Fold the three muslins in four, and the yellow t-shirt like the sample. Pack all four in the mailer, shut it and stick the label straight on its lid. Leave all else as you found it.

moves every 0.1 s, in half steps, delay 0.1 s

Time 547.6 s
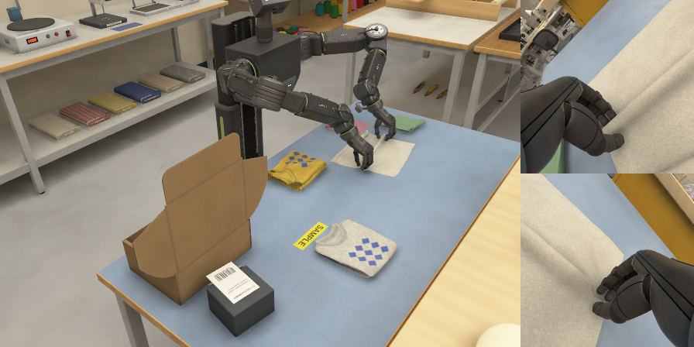C533 R583720594500600500586500448009t512525605i518547606m503546605r490546602l477547592e502641576 L613720641500600500416500554018t512481604i517450605m503451605r489456602l476452592e615648721

Ri500495499m500495500r500495500l500495500 L497508503i500504500m500504500l501506500
Ri500495498m500495500r500495500 Li500504500m500504500
R497506500t500505499i499498499m501500500 Li500504500m500504500
Rt501513497i499495498m501499499 Li500504500m500504500
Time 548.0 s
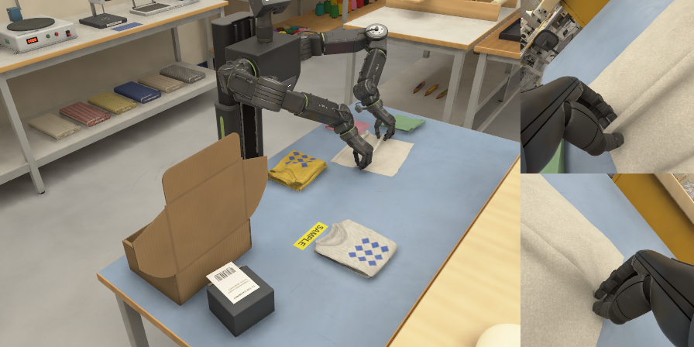C533 R583720594500600500586500448001t513526604i518540605m503539605r489540602l476541592e502642576 L613720641500600500416500554012t512481604i517455605m503456605r489461603l477460592e615648721

R499508501t502519494i499493497m501498498 Li500504499m500504500
R500508500t502519493i499492497 Li500504499m500504500
Ri499491496m500495498 Lt501492500i500501500m500499500
Lt501484497i499505498m500501499
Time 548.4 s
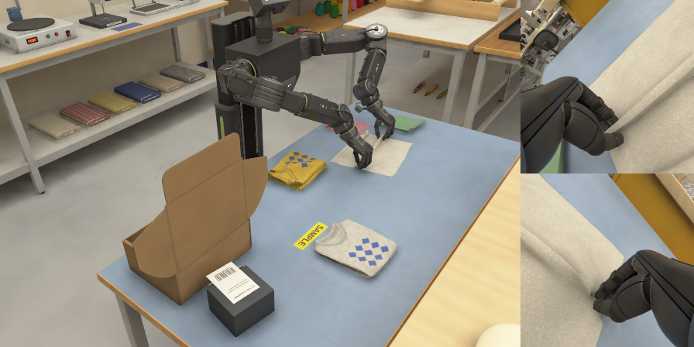C533 R583720594500600500586500448000t513529604i518539605m504541605r489538602l476540592e502642576 L613720641500600500416500554007t512480604i517460605m503461605r489462602l477460592e615648721

Rt501520493i498490496m500494498 Lt502477494i499509496m501503498
Rt501520493i496491496 Lt502478493i499510496m501505498
Rm500494498
hold
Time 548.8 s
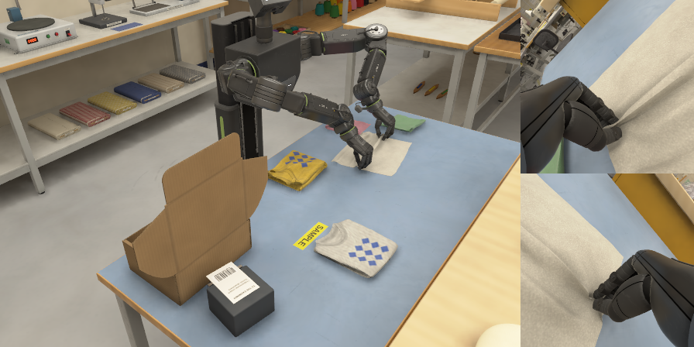C533 R583720594500600500586500448000t514529604i520539604m504540605r489538602l476540592e502642576 L613720641500600500416500554000t514473604i517460605m504461604r489462602l477460592e615648721

Rt501521492 Li500511495m500505499
Rm501494497 Lt500483494
Ri496491496
Lt499482494i497511495m500505499
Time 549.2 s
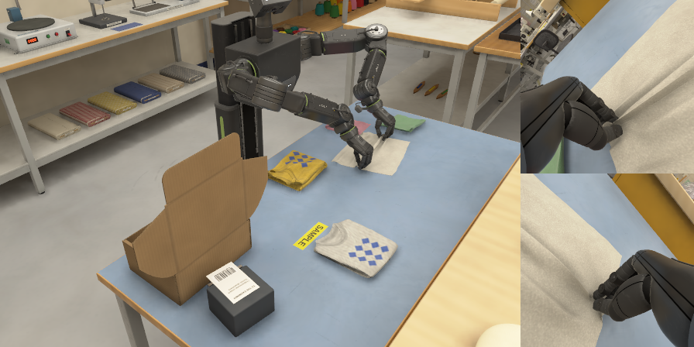C533 R583720594500600500586500448000t513529604i520537604m503539605r489538602l476540592e502642576 L613720641500600500416500554000t516472603i519460605m504462604r489462602l477460592e615648721

Lm500505498
Ri497491496
Rt502521492 Lt498481493
Li494511495
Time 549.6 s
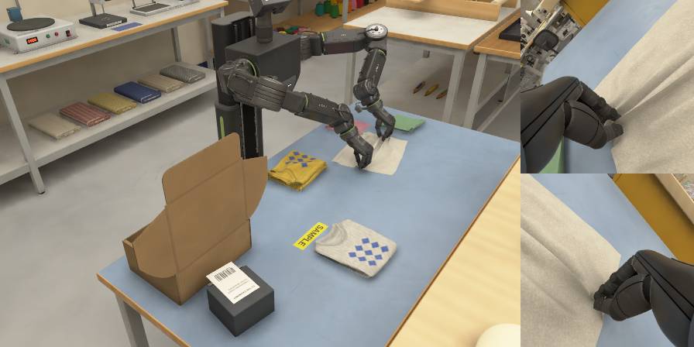C533 R583720594500600500586500448000t513530604i519537604m503539605r489538602l476540592e502642576 L613720641500600500416500554000t517471604i522460605m504464604r489462602l477460592e615648721

R499506499 L499504501
R496496498 L499494501500502500500
R494484500500502503500 L497480503500504500500i496512494
R493464504499504501500 L497462503500504500500
R490446507500504500500 L494444505500504500500i497513494
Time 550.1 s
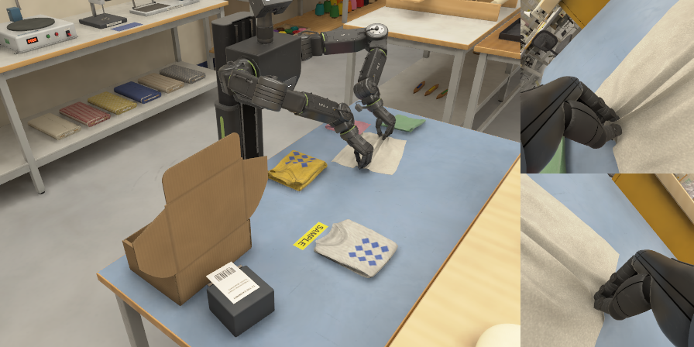C533 R583719594499600500585501448000t513530604i518537603m503539605r489538602l476540592e502641576 L613719641500600500417500556000t514470604i518459605m504465604r489462602l477460592e615647722

R485434511500506500500 L493434507500506500500
R483428514500506500500e486454505 L493428507500510500500e492462521
R480428516500508500500 L491428508500512500500
R475430520500508500500 L490430510501512501500
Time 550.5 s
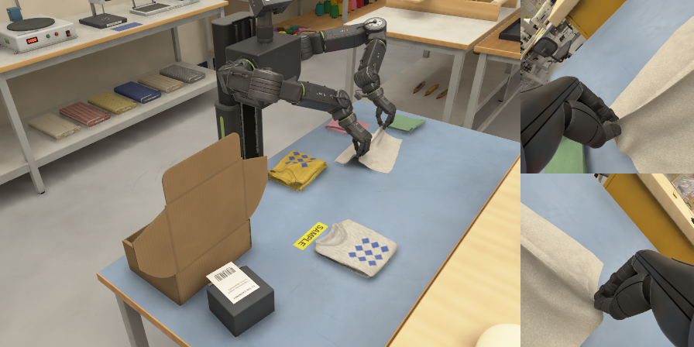C533 R581708595500600500584500445000t513531604i518537604m503538605r489538602l476540592e499635576 L612708642500600500419500558000t514470604i518458605m504464604r489462602l477460592e615642726

R471432525500508503500 L487432512501512501500
R469434526500506503500 L485434514500512500500
R471438525499506501500 L485438514500510500500
R474444525500506500500e483464511 L487444512500508500500e492474518
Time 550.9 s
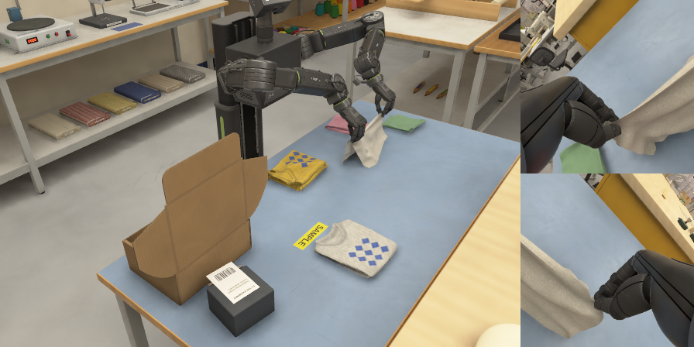C533 R576695600499600500581501441000t513531604i518537604m503538605r489538602l476540592e495627577 L610694644500600500424500565000t514470604i518458605m504464604r489462602l477460592e613636731

R478454521 L490454510500508500500
R482466516 L491466508
R488480508 L494480505
R493490504 L497490503
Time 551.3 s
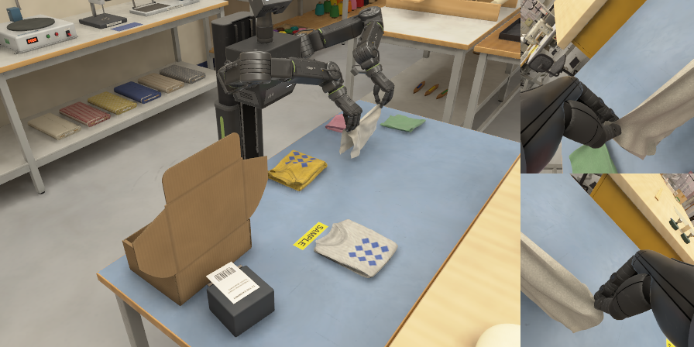C533 R572687603500600500579500439000t513531604i518537603m503538605r489538602l476540592e492621579 L608687646500600500427500568000t514470604i518458605m504464604r489462602l477460592e612633735

hold
hold
hold
hold
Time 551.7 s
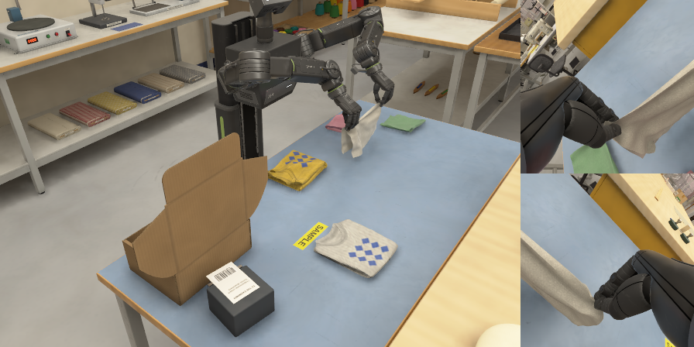C533 R572686604499600500579501439000t513531604i518537604m503538605r489538602l476540592e491621579 L608686646500600500427500568000t514470604i518458605m504464604r489462602l477460592e612632735

hold
hold
hold
hold
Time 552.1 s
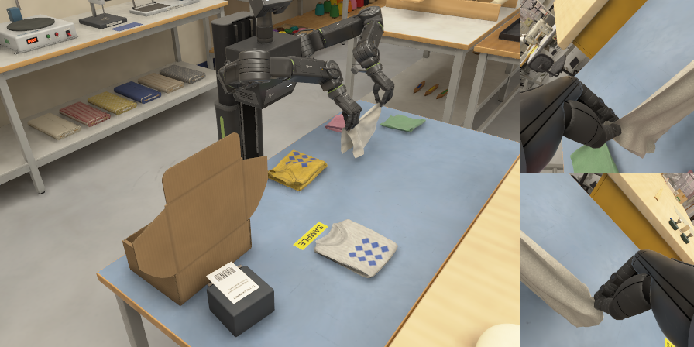C533 R572686604499600500579501439000t513531604i518537604m503538605r489538602l476540592e491621579 L608686646500600500427500568000t514470604i518458605m504464604r489462602l477460592e612632735

hold
hold
hold
hold
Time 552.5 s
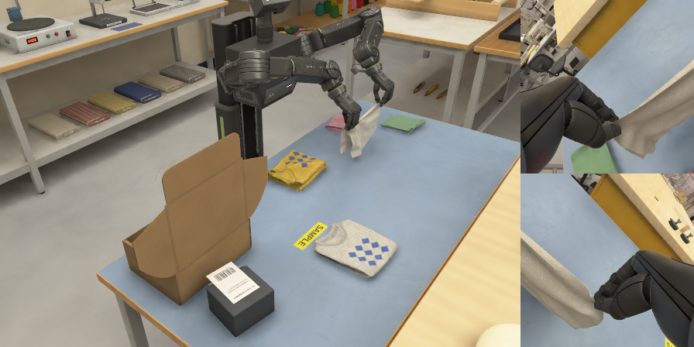C533 R572686604499600500579501439000t513531604i518537604m503538605r489538602l476540592e491621579 L608686646500600500427500568000t514470604i518458605m504464604r489462602l477460592e612632735

hold
hold
hold
hold
